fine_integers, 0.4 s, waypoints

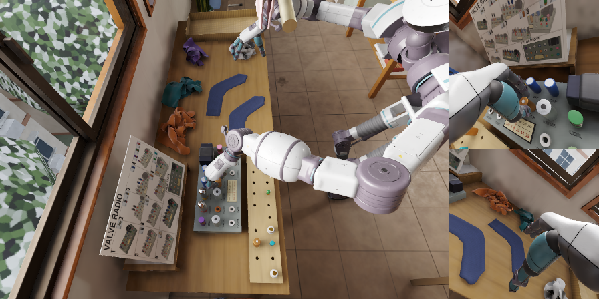R 708 -294 1052, 0 0 -100, 100 0 0, 119, tips 21 -14 152, 30 130 154, 6 130 155. L 899 311 908, 0 -1 -100, -80 -60 1, 19, tips 21 -38 153, 34 -77 154, 9 -78 154. Base. Camera 817 735 1867, 4 -51 -86, -100 4 -7
70808,-29443,105218,22207,22216,-7,11900,2126,-1355,15192,2996,12959,15360,573,13028,15451,89896,31088,90820,28047,-13957,83,1920,2065,-3769,15281,3407,-7691,15449,901,-7767,15443,0,0,0

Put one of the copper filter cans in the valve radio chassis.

70801,-29477,105163,22212,22222,-12,11900,2124,-1353,15192,2996,12954,15362,572,13023,15453,89822,31146,91873,28034,-13969,79,3149,2141,-3025,15278,3405,-8541,15459,892,-8557,15459,-1,12,-1
